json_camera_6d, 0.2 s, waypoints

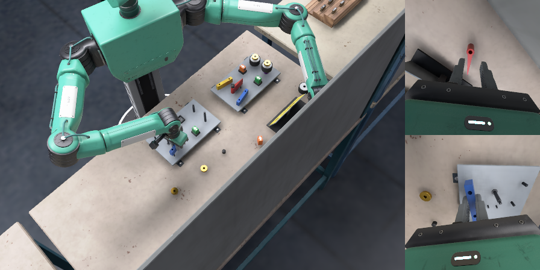R -106 45 1673, 8 47 88, -83 -46 32, 13. L 438 -42 1680, 5 47 88, -22 87 -45, 32. Camera 2420, -6 -48 -88
{"right": {"position": [-0.106, 0.045, 1.673], "rotation": [-0.555, 0.754, -0.352, -0.829, -0.462, 0.316], "gripper": 0.013}, "left": {"position": [0.438, -0.042, 1.680], "rotation": [0.975, 0.167, -0.147, -0.216, 0.867, -0.450], "gripper": 0.032}}

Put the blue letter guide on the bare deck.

{"right": {"position": [-0.107, 0.044, 1.673], "rotation": [-0.555, 0.754, -0.352, -0.829, -0.462, 0.317], "gripper": 0.000}, "left": {"position": [0.452, -0.036, 1.690], "rotation": [0.982, 0.134, -0.134, -0.181, 0.872, -0.455], "gripper": 0.032}}
